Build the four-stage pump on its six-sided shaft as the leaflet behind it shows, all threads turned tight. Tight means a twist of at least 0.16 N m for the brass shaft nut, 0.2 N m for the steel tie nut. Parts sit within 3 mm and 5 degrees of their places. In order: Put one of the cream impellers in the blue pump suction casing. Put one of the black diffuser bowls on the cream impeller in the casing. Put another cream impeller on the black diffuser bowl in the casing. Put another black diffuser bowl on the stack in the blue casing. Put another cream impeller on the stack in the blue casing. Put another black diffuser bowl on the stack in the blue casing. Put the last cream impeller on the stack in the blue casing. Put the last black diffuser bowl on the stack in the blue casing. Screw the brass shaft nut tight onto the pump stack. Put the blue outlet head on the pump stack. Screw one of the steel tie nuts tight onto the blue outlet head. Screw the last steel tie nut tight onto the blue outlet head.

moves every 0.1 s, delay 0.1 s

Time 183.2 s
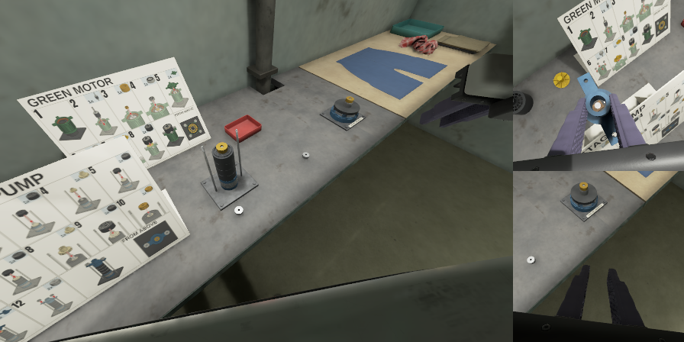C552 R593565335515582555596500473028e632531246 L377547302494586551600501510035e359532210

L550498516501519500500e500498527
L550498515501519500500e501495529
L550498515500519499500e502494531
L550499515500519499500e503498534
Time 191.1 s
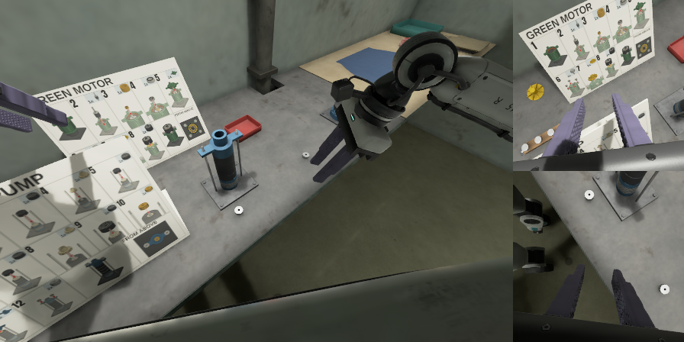C552 R532594322471596502503499600043e616546284 L404552319485582555596500527043e361529239

R481510496503482498500
R481510496503482498500
R480509496503482498500
R480509496503482497500
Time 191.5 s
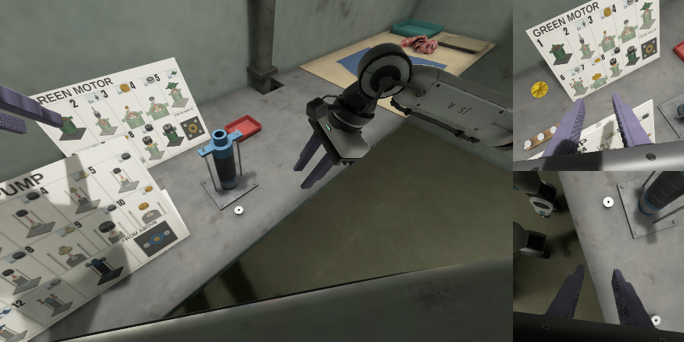C552 R523598320475597498475496597043e608549292 L402552318483582555596500529043e361529238

R481510496503482497500
R481510497503483498500
R481510496502482498500
R481509497503482497500
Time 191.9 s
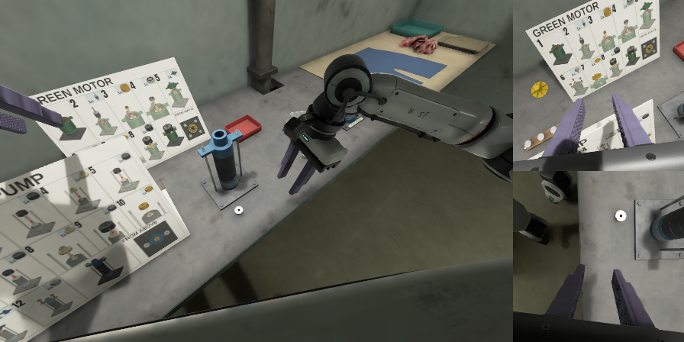C552 R514603319480598495449494586043e599552299 L402552318483582555596500529043e361529238

R481509497503482497500
R481510497503482498500
R481510496502482498500
R481510496502482498500
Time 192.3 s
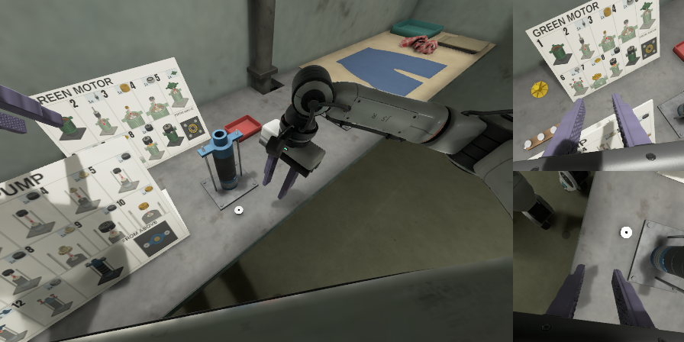C552 R506607317485599494427493568043e589554304 L402552318483582555596500529043e361529238

R481510497503482497500
R481510497503482497500
R481509497503482498500
R481509497503483498500
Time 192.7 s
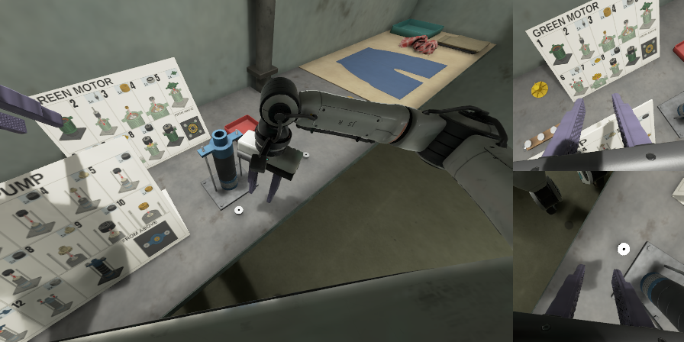C552 R498611316492600495411495545043e578555309 L402552318483582555596500529043e361529238

R481509498503483498500
R481510497503482498500
R481510497503482498500
R481509498502483498500
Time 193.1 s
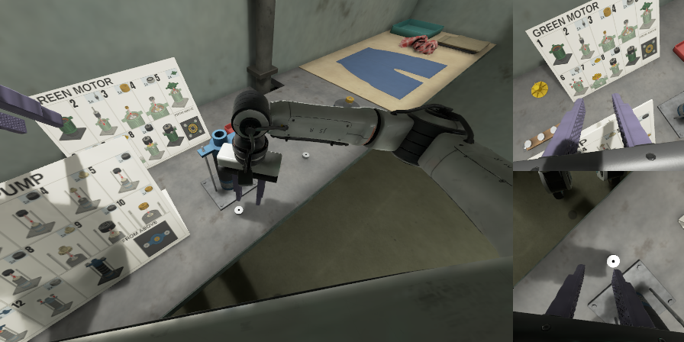C552 R489616315496600497402497519043e568555311 L402552318483582555596500529043e361529238

R483508498502484498500
R487506498502488498500
R491504499502492499500
R495502500501496500500
